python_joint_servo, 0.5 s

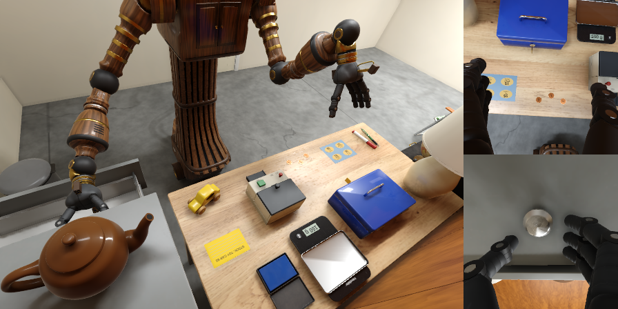R joints 10 41 56 -8 25 -43, 668 -628 293, 100 -7 0, 7 100 0, 58, tips 0 -39 145, 23 38 147, 0 37 147, -23 37 146. L joints 43 0 101 0 -109 90, 697 237 496, 57 0 -82, 0 -100 0, 126, tips 0 76 145, 23 -74 147, 0 -74 147, -23 -74 147. Torso joints 724. Camera 1033 -451 916, -54 38 -75, 47 88 11
right.servo_j([0.169, 0.710, 0.973, -0.131, 0.433, -0.753])
right.gripper.move(0.058)
right.move_thumb(0.000, -0.039, 0.145)
right.move_index(0.023, 0.038, 0.147)
right.move_middle(0.000, 0.037, 0.147)
right.move_ring(-0.023, 0.037, 0.146)
left.servo_j([0.743, -0.001, 1.763, -0.003, -1.898, 1.568])
left.gripper.move(0.126)
left.move_thumb(0.000, 0.076, 0.145)
left.move_index(0.023, -0.074, 0.147)
left.move_middle(0.000, -0.074, 0.147)
left.move_ring(-0.023, -0.074, 0.147)
torso.move(0.724)

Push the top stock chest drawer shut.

right.servo_j([0.188, 0.702, 0.953, -0.156, 0.438, -0.740])
right.move_ring(-0.023, 0.036, 0.146)
left.servo_j([0.742, 0.000, 1.766, -0.002, -1.900, 1.569])
